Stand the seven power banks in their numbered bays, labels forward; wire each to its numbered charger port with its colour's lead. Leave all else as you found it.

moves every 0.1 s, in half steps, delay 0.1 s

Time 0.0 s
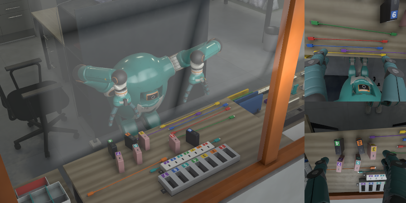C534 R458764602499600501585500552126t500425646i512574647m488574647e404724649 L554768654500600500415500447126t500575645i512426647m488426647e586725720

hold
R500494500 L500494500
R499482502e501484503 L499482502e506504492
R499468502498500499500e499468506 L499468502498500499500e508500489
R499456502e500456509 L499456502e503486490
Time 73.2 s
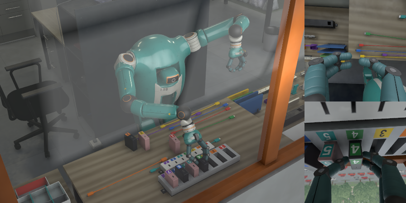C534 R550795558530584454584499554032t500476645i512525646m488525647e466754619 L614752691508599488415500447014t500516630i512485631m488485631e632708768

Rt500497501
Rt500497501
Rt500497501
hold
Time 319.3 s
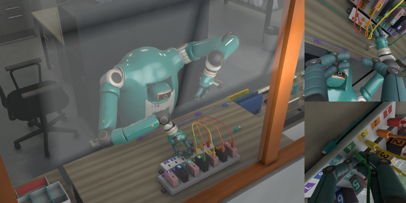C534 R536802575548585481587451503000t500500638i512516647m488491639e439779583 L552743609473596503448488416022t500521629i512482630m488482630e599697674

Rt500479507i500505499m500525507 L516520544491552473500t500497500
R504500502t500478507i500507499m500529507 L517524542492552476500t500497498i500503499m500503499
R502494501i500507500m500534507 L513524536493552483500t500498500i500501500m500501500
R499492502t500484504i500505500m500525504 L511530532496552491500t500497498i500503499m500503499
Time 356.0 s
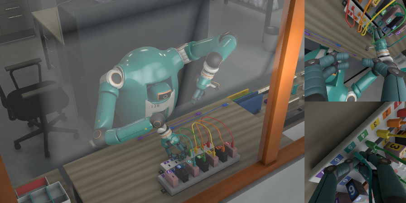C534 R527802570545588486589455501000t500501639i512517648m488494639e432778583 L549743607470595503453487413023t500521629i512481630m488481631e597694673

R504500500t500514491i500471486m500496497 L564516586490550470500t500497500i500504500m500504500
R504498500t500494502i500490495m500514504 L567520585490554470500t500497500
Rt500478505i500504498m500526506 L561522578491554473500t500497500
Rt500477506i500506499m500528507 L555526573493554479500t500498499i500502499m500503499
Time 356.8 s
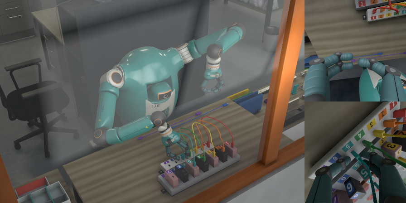C534 R528799570545588486589455500026t500480645i512522646m488524647e433777583 L573753637500600499404500472010t500515628i512487629m488488629e611695700

R492470521t500497501 L537536543502558501500
R486468536t500497500i500503500m500503500 L536538545500558500500t500502501
R482468554 L536538545500556500500t500501500
R478470570 L536538545500556500500i500499500e510520556
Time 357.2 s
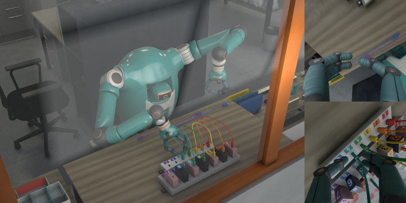C534 R526793576545588486589455500033t500474646i512524646m488525647e433776582 L580761647500600499401500516013t500516630i512486630m488485631e616703711

R473472576500496500500 L536538545502558501500e507518557
R468474571497490501500t500497500i500504500m500504500e488484494 L536536545500558500500e504520558
R460476552495482502500t500495500i500505500m500505500e471476492 L536538545500556500500e502520557
R452472528493472501500t500496500i500505500 L535540542501554498500
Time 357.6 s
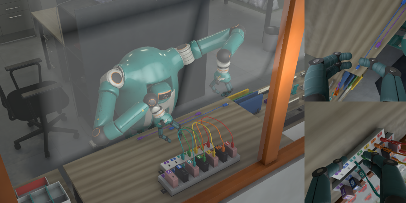C534 R519786592545588486589455506039t500471646i512527646m488527647e432774581 L588769657500600499417500556014t500516629i512485630m488485631e618707725

R443472502490460502500 L528550537501550498500
R433472482487452503500 L525562531502540501500
R429470471487448503500 L517576520502526501500
R430470465487446503500e421474523 L510588512500516500500
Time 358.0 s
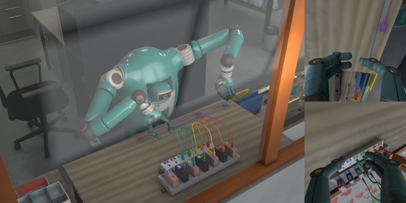C534 R506780591548588494583458537045t500468646i512531646m488531647e417768582 L595781665500600500441500580014t500516629i512485630m488485631e618712735

R431470463486446502500e434480525 L504584504
R429470464485444504500e443480525 L502574501
R428470466485444504500e453482521 L500552500
R429470467483444503500e461480519 L500532500
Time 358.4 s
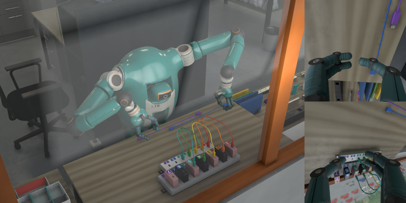C534 R490773584547588505560464571046t500468646i512531646m488531647e402762587 L595798666500600500445500583014t500516629i512485630m488485631e619716733

R431474468485446504500e458466517 L500516500
R434470467486448502500e455446518
R445476472487456503500e462446517
R455480477490466502500e472454515
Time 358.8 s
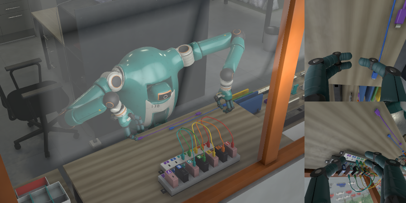C534 R474766576542590514524474594046t500468646i512531646m488531647e390752593 L595801666500600500444500583014t500516629i512485630m488485631e620718732

R471486486493476501500e481466511
R484494492495486502500e490478506
R493498496497494501500e496488503
R496498498
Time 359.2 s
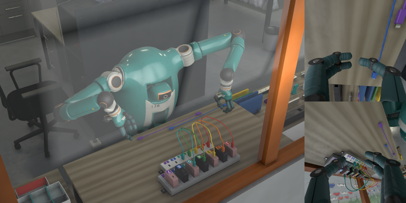C534 R469764574540590515513478597046t500468646i512531646m488531647e388747594 L595801666500600500444500583014t500516629i512485630m488485631e620718732

hold
hold
hold
B497498500
B488491500
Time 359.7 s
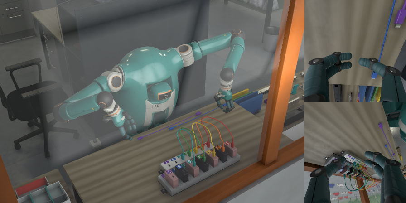C534 R469764574540590515513478597046t500468646i512531646m488531647e387747594 L595801666500600500444500583014t500516629i512485630m488485631e620718732

B476483500
B467476500
B464473500
B466475500
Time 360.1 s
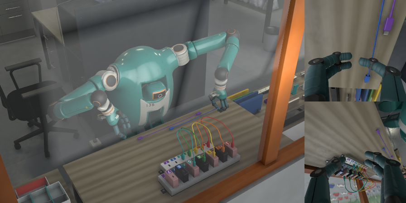C534 R459764578540591515513478597046t500468646i512531646m488531647e377747599 L585801670499600500444500583014t500516629i512485630m488485631e610718736

B475482500
B487491500
hold
L506504496
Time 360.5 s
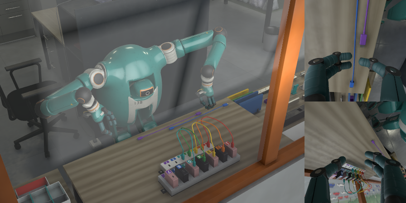C534 R444764584540590515513478597046t500468646i512531646m488531647e363747604 L571801676500600500444500583014t500516629i512485630m488485631e596718742

hold
hold
hold
hold
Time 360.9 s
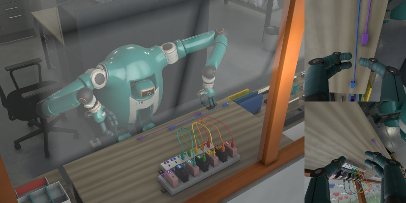C534 R446764583540590515513478597046t500468646i512531646m488531647e364747604 L572801675500600500444500583014t500516629i512485630m488485631e597718741

hold
hold
hold
hold
hold
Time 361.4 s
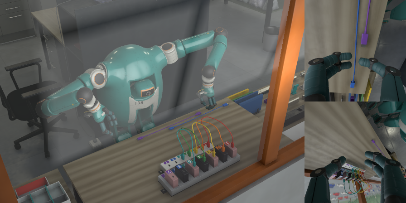C534 R446764583540590515513478597046t500468646i512531646m488531647e364747604 L572801675500600500444500583014t500516629i512485630m488485631e597718741

hold
L500508500
L500520500
L502532501500498500500
L503542499
